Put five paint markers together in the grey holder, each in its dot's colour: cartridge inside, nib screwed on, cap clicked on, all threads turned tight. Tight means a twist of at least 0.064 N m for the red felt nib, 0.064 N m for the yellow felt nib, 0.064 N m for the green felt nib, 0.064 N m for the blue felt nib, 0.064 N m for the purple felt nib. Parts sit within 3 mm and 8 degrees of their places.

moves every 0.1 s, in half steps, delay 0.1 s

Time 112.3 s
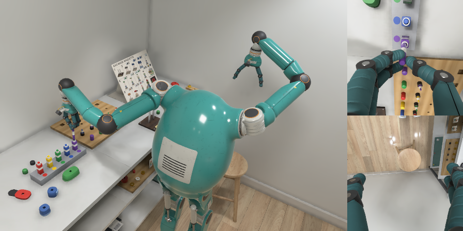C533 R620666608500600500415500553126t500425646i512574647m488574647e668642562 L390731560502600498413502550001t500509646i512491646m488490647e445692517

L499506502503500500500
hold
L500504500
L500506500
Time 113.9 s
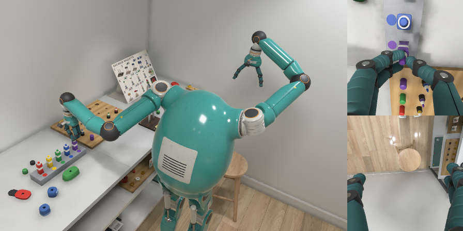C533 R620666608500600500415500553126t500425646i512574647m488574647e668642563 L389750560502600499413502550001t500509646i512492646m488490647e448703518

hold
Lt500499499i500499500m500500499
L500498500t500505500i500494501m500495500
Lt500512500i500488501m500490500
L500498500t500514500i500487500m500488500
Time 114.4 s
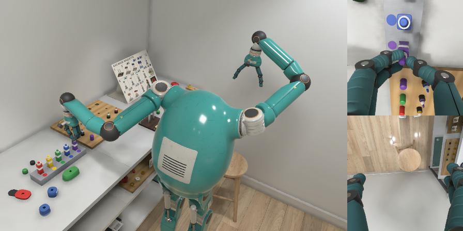C533 R620666608500600500415500553126t500425646i512574647m488574647e668642563 L389750560502600499413502550010t500513646i512487647m488486647e448703518

L499492502m500491500
L501482506
L510478523i500498500
L519480546500498500500
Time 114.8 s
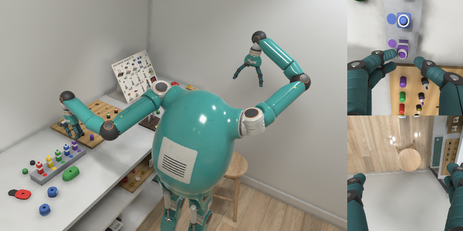C533 R620666608500600500415500553126t500425646i512574647m488574647e668642563 L390746562502600499413502550029t500524645i512478646m488478647e447701518

L528486571500488500500e480510525
L534492589500480500500e474520536
L535496597500474500500e471524546
L537500598500470500500e470524553
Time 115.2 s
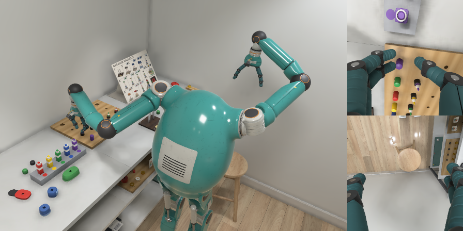C533 R620666608500600500415500553126t500425646i512574647m488574647e668642562 L397744580502600500407502538029t500524645i512478646m488477647e442705525

L538504600500464500500e467510551
L537506598500462500500e465498551
L537506598500460500500e464490555
L537506598500458500500e465490559
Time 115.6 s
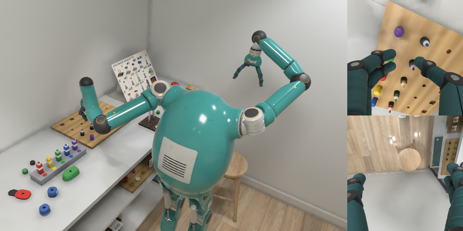C533 R620666608500600499415500553126t500425646i512574647m488574647e668642563 L405745602501600500401501511029t500524645i512478646m488477647e435705537

L538506600500458500500e469498565
L537508598500456500500e468492572
L537510598502456501500e473494576
L537510598502458501500e476492581
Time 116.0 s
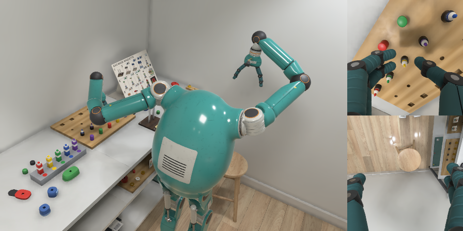C533 R620666608500600500415500553126t500425646i512574647m488574647e668642563 L413747624501600500402501478029t500524645i512478646m488477647e428704553

L537512598500460500500e480488583
L537512598500462500500e483482586
L537516598502464501500e487478590
L536520595502468501500
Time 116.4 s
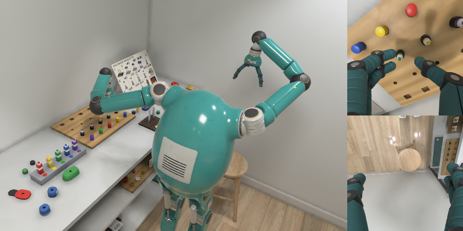C533 R620666608500600500415500553126t500425646i512574647m488574647e668642563 L421751646500600500413500451029t500524645i512478646m488477647e424700573

L535524591500472500500
L532528582500478500500
L521532557502488501500
L511530532502496501500
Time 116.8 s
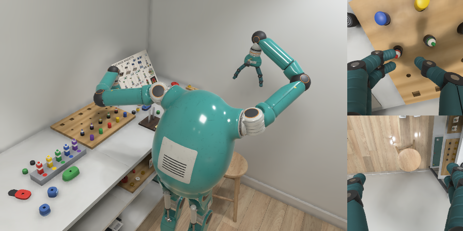C533 R620666608500600499415500553126t500425646i512574647m488574647e668642563 L428757664500600500422500438029t500524645i512478646m488477647e426701590

L506518512
hold
hold
hold
L500514500
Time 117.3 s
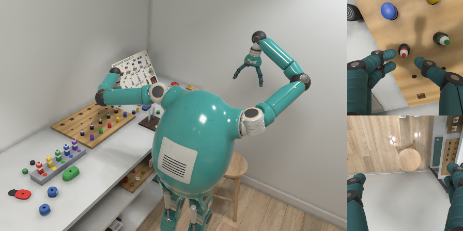C533 R620666608500600500415500553126t500425646i512574647m488574647e668642563 L429759665500600500422500437029t500524645i512478646m488477647e426702591

L499528502
L499538502
L502542501
L500538500
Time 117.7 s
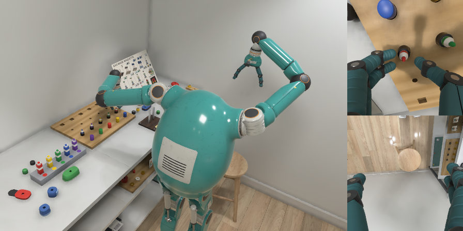C533 R620666608500600500415500553126t500425646i512574647m488574647e668642563 L429766666500600500422500437029t500524645i512478646m488477647e427705591

L500526500
L500512500
hold
hold
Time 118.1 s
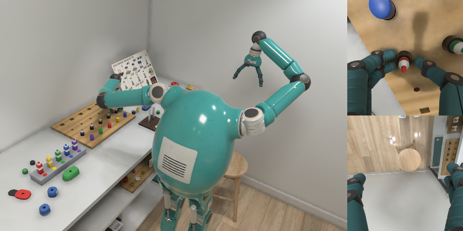C533 R620666608500600500415500553126t500425646i512574647m488574647e668642563 L429770666500600500422500438029t500524645i512478646m488477647e428707592

Lt500496500i500504500m500504500
L501502498t500495500m500505500
Lt500495500i500505500m500505500
L500502500500498500500t500495500i500505500m500505500
Lt500495500i500504500m500505500
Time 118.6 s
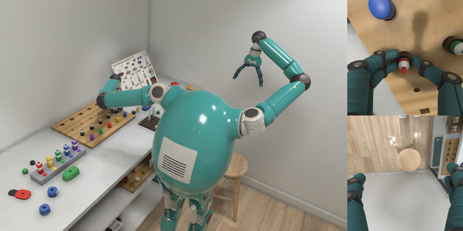C533 R620666608500600500415500553126t500425646i512574647m488574647e668642563 L429771665500600500422500437019t500518645i512482646m488482647e428707591

L500498500t500495500i500505500m500505500
L501482498t500499500i500501500m500501500
L498462493t500494497i500504498m500504498
L488444473500496500500t500489495i500508497m500508497
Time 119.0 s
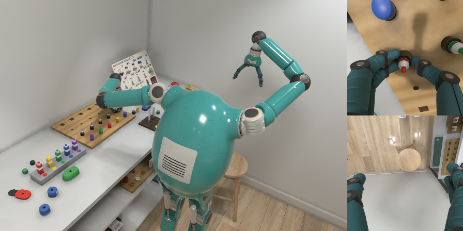C533 R620666608500600499415500553126t500425646i512574647m488574647e668642563 L429767665500600500422500437017t500517646i512483647m488484647e427705591

L478436447500488500500t500487494i500510496m500510496
L470444425498482499500
L463456412498476499500i500510496m500510496e492492414
L459470404501472498500e499500408
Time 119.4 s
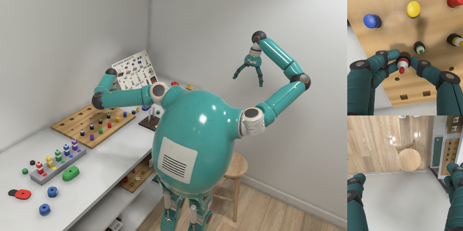C533 R620666608500600499415500553126t500425646i512574647m488574647e668642563 L422754650500600500431500427014t500516645i512484646m488484646e424701576

L459478401500468500500e505500404
L457484400498466499500
L456486401498464499500
L457488400500462500500
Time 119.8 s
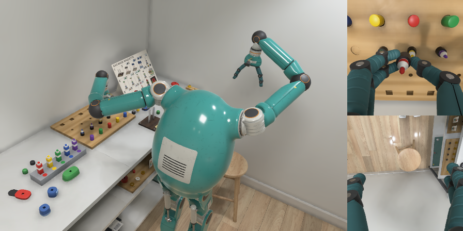C533 R620666608500600499415500553126t500425646i512574647m488574647e668642562 L413750628500600501452501412014t500516645i512484646m488485646e426701555

L459486401500460500500
L459486401498458499500
L457486400498458499500
L457486400500456500500
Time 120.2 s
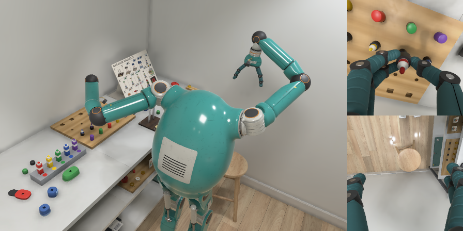C533 R620666608500600499415500553126t500425646i512574647m488574647e668642562 L404746605500600501482501402014t500516645i512484646m488485646e432699537

L459486401500456500500
L459486401500458500500e535494446
L459486401500458500500
L457488400500458500500
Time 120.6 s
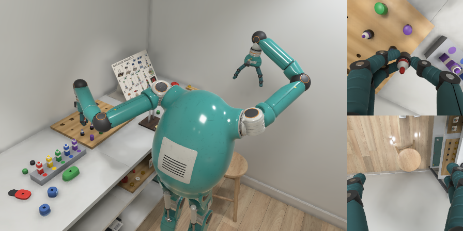C533 R620666608500600499415500553126t500425646i512574647m488574647e668642563 L395743583500600502515502401014t500516645i512484646m488485646e440697524

L456488401500458500500e529504467
L456488401500460500500e526516477
L459490401500462500500e522506479
L459492401500464500500
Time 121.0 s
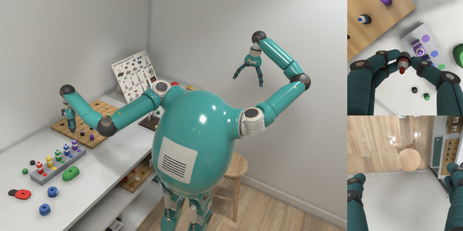C533 R620666608500600500415500553126t500425646i512574647m488574647e668642563 L385741561500600503545503411014t500516645i512484646m488485646e446698518

L459492401500466500500
L457494400499468502500
L456496401499472502500
L458502405499476502500e494488501
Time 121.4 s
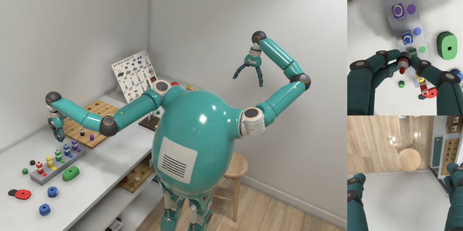C533 R620666608500600500415500553126t500425646i512574647m488574647e668642563 L376739538499600503565503424014t500516645i512484646m488485646e447693516

L462508413500480503500e489494507
L473518435499488502500
L483520461499496502500
L492516484
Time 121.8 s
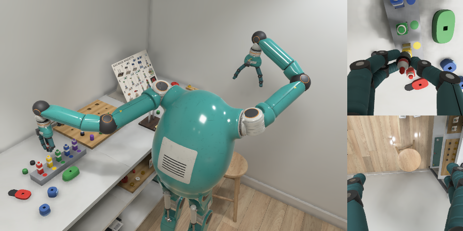C533 R620666608500600499415500553126t500425646i512574647m488574647e668642563 L370742523498600503573503431014t500516645i512484646m488485646e445692517

L498506496
hold
hold
B495500500
B483499500
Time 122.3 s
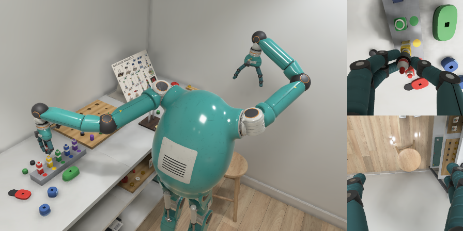C533 R620666608500600499415500553126t500425646i512574647m488574647e668642562 L370743523498600502572503431014t500516645i512484646m488485646e445692517

B470499500
B465499499
B471499499
B486499500
